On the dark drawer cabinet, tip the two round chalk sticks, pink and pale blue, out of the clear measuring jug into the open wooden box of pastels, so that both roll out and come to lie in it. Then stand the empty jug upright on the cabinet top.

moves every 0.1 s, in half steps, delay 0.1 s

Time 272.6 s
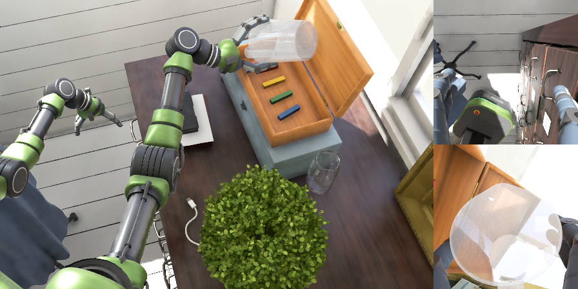C560 R535736470593490536472418550110t500436645i512564647m488562647e465737374 L396846472501600501599499517126t500575645i512426647m488426647e361772386

hold
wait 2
R502496493
hold
hold
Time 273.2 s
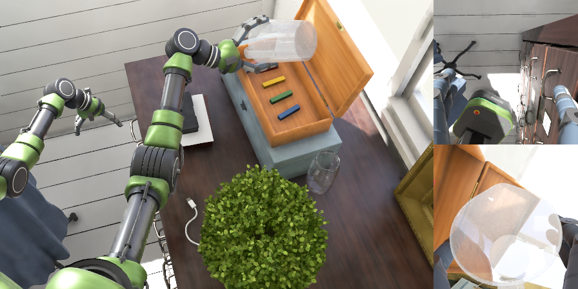C560 R535736470593490536472418550110t500436645i512564647m488562647e465738373 L396846472501600501599499517126t500575645i512426647m488426647e361772386

hold
R503494482507502502500
R508490469514504504500
R511486455521508506500
R512480447525510507500
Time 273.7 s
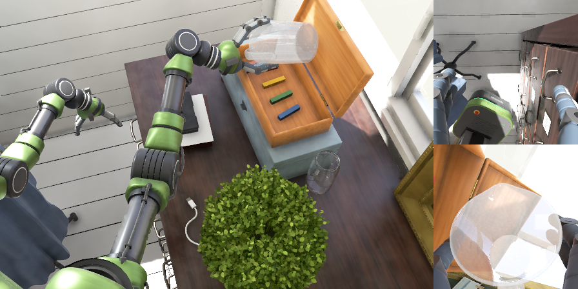C560 R536735467593490534474416547110t500436645i512564647m488562647e465743371 L396846472501600501599499517126t500575645i512426647m488426647e361772386

R508478442532510509500
R504476438536512511500
R500474436539512511500
R497472433540514512500
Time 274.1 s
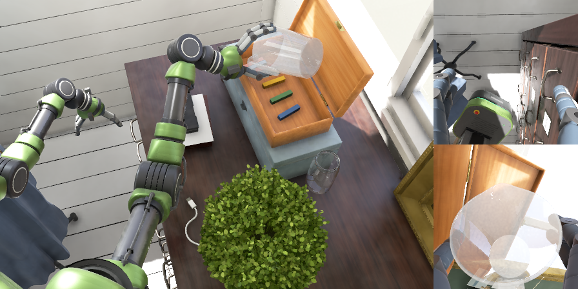C560 R537732458596490526482407531110t500436645i512564647m488562647e466751367 L396846472501600501599499517126t500575645i512426647m488426647e361772386

R490470434540514512500
R484470434542516514500
R476468436542514514500
R469468437543514513500
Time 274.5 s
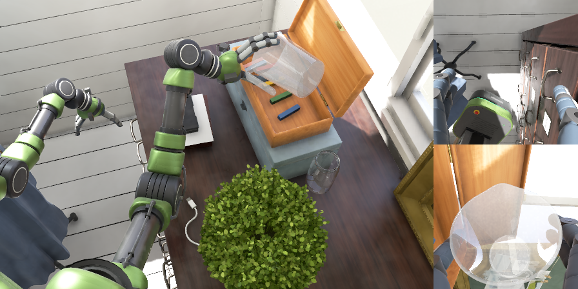C560 R535727446599493515492401508110t500436645i512564647m488562647e465756364 L396846472501600501599499517126t500575645i512426647m488426647e361772386

R461470441543514513500
R455472443542514514500
R452476446543514515500
R452480446543514515500
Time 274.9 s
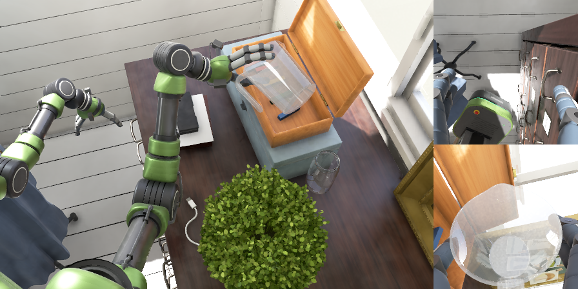C560 R528722436600499506500402482110t500436645i512564647m488562647e462760362 L396846472501600501599499517126t500575645i512426647m488426647e361772386

R451482447543514515500
R449488449542514514500
R449494451542514514500
R453502453542514514500
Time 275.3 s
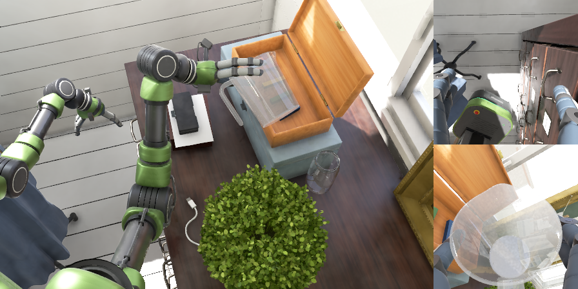C560 R520720427600507499506410457110t500436645i512564647m488562647e458763360 L396846472501600501599499517126t500575645i512426647m488426647e361772386

R455508455542512514500
R459514453542512514500
R460522455544512514500
R464530457543514515500
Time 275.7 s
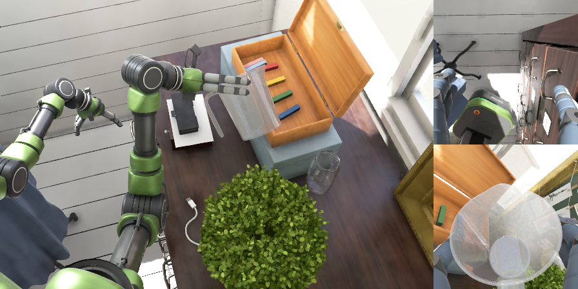C560 R512722419598517495510425434110t500436645i512564647m488562647e455768357 L396846472501600501599499517126t500575645i512426647m488426647e361772386

R467538457543514515500
R471544459542512514500
R476554457543512515500
R480560456543512515500
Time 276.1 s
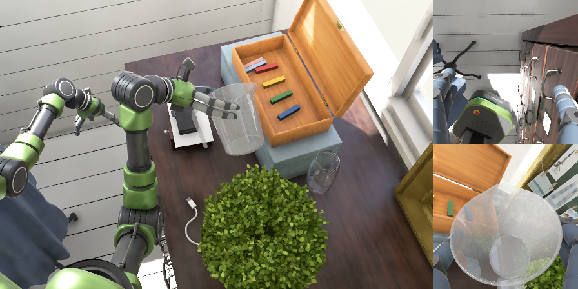C560 R506730412596528493510446416110t500436645i512564647m488562647e453775349 L396846472501600501599499517126t500575645i512426647m488426647e361772386

R484568458541512517500
R488574460540512515500
R493578461539510517500
R495580461539510517500
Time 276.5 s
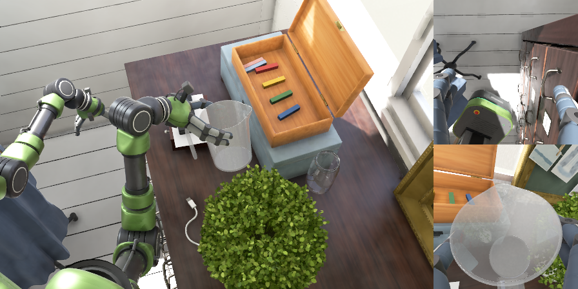C560 R503742406592539495508470405110t500436645i512564647m488562647e452785337 L396846472501600501599499517126t500575645i512426647m488426647e361772386

R501580465536508516500
R503578468532508515500
R507574472526506514500
R507568478521504511500
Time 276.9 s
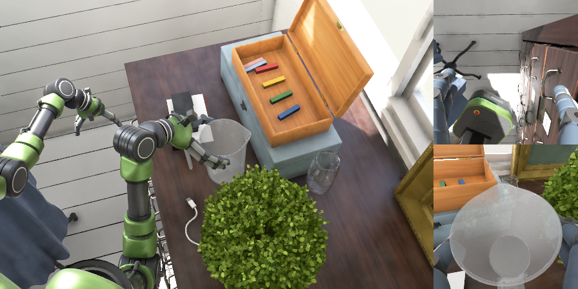C560 R503757400588548500505492400110t500436645i512564647m488562647e453793323 L396846472501600501599499517126t500575645i512426647m488426647e361772386

R507562486514502507500
R503554492
R502542496
R500530497
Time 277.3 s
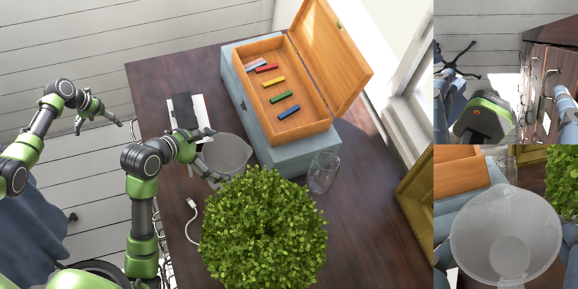C560 R504768398586552503503500400110t500436645i512564647m488562647e453796313 L396846472501600501599499517126t500575645i512426647m488426647e361772386

R499518498
R499514498
hold
hold
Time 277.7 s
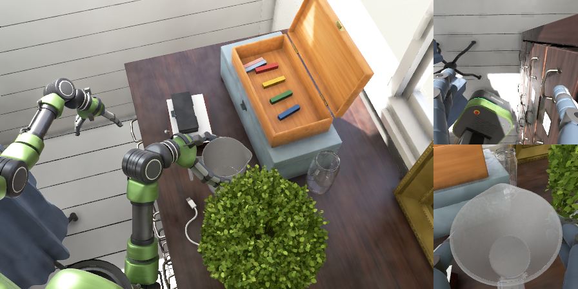C560 R504771398586551503503500400110t500436645i512564647m488562647e453797311 L396846472501600501599499517126t500575645i512426647m488426647e361772386

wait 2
R500498497501500502500
Rt500513502i500487502m500489501
Rt500501500i500500501m500500501
Rt500499500i500502500m500502500
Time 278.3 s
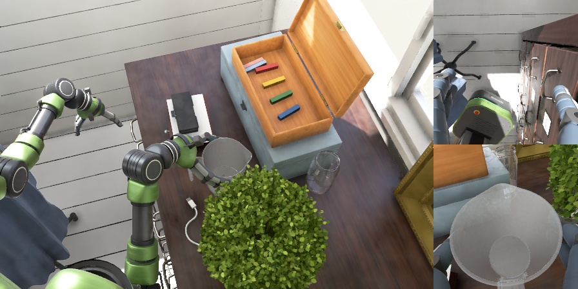C560 R504772398585552503503500400111t500435645i512564647m488562647e453797311 L396846472501600501599499517126t500575645i512426647m488426647e361772386

Rt500498500i500503500m500503500
Rt500496500i500503500m500503500
Rt500492500i500507500m500508500
Rt500492501m500508500
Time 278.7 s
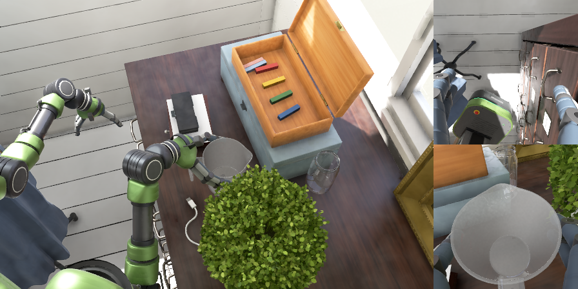C560 R504772398585552503503500400118t500432645i512569647m488566647e453797311 L396846472501600501599499517126t500575645i512426647m488426647e361772386

Rm500506500
Rt500498500
Rm500501500
R495496497
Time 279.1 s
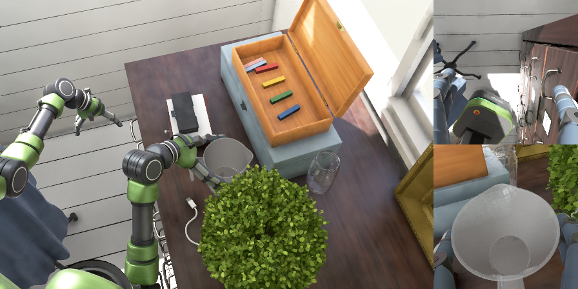C560 R504772398585552503503500400126t500425646i512574647m488574647e453797311 L396846472501600501599499517126t500575645i512426647m488426647e361772386

R483488496
R468476497
R451464495
R435452496
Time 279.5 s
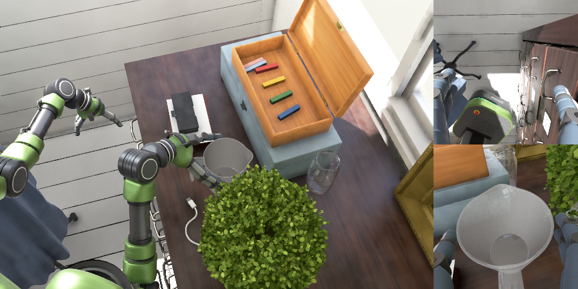C560 R500768398585552503504500400126t500425645i512574647m488574647e452796313 L396846472501600501599499517126t500575645i512426647m488426647e361772386

R425438497
R425432497
R432434496
R448444495
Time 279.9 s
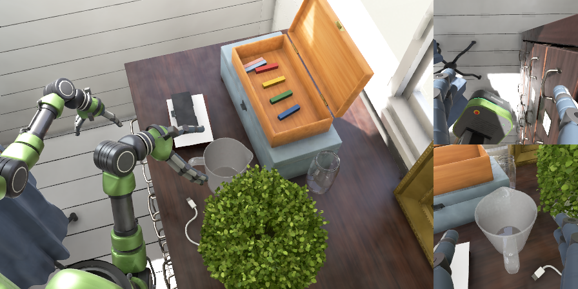C560 R487758398585552503504500400126t500425645i512574647m488574647e447793321 L396846472501600501599499517126t500575645i512426647m488426647e361772386

R463458495
R478472496
hold
R497494497
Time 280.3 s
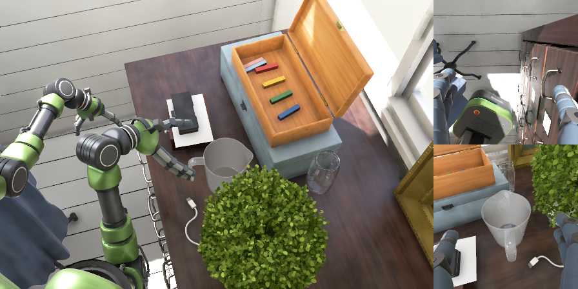C560 R482752397585552503504500400126t500425645i512574647m488574647e444791326 L396846472501600501599499517126t500575645i512426647m488426647e361772386

hold
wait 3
R500500500
hold
hold
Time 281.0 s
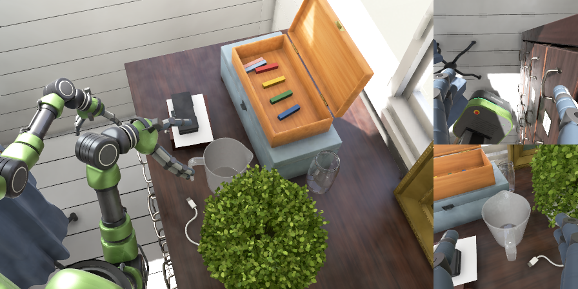C560 R482752398585552503503500400126t500425645i512574647m488574647e444791326 L396846472501600501599499517126t500575645i512426647m488426647e361772386

hold
hold
hold
hold
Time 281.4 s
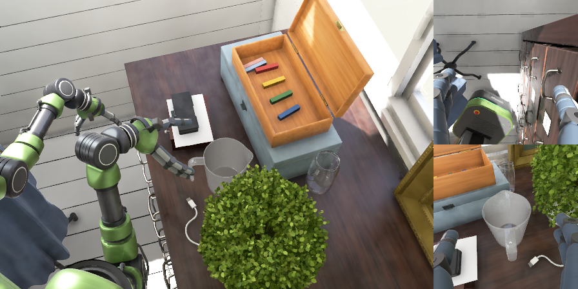C560 R482752398585552503503500400126t500425645i512574647m488574647e444791326 L396846472501600501599499517126t500575645i512426647m488426647e361772386

hold
hold
hold
hold
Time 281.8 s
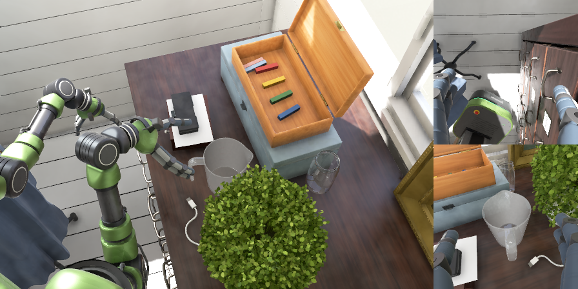C560 R482752398585552503503500400126t500425645i512574647m488574647e444791326 L396846472501600501599499517126t500575645i512426647m488426647e361772386

done
